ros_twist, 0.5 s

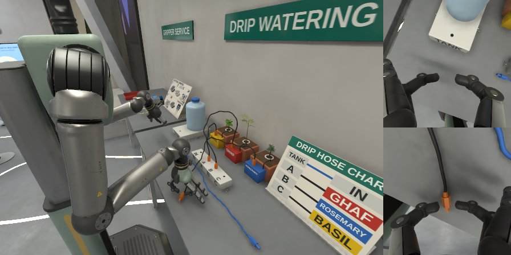R 317 -169 822, -6 -7 -100, 68 -73 1, 28, tips 0 -23 129, 23 103 129, 0 22 130, -23 102 129. L 401 326 940, 43 12 -89, 29 -96 1, 28, tips 0 24 129, 23 -102 129, 0 -22 131, -23 -102 130. Base. Camera 115 -714 1452, 38 80 -46, 90 -44 -3

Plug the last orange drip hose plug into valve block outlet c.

right_twist: {linear: {x: 0.000, y: 0.001, z: -0.007}, angular: {x: -0.02, y: 0.00, z: 0.01}}
right_gripper: {position: 0.028}
right_thumb: {thumb_x: 0.000, thumb_y: 0.000, thumb_z: 0.000}
right_index: {index_x: 0.000, index_y: 0.000, index_z: 0.000}
right_middle: {middle_x: 0.000, middle_y: 0.000, middle_z: 0.000}
right_ring: {ring_x: 0.000, ring_y: 0.000, ring_z: 0.000}
left_twist: {linear: {x: 0.000, y: 0.000, z: 0.000}, angular: {x: 0.00, y: 0.00, z: 0.00}}
left_gripper: {position: 0.028}
left_thumb: {thumb_x: 0.000, thumb_y: 0.000, thumb_z: 0.000}
left_index: {index_x: 0.000, index_y: 0.000, index_z: 0.000}
left_middle: {middle_x: 0.000, middle_y: 0.000, middle_z: 0.000}
left_ring: {ring_x: 0.000, ring_y: 0.000, ring_z: 0.000}
cmd_vel: {linear: {x: 0.000, y: 0.000}, angular: {z: 0.000}}
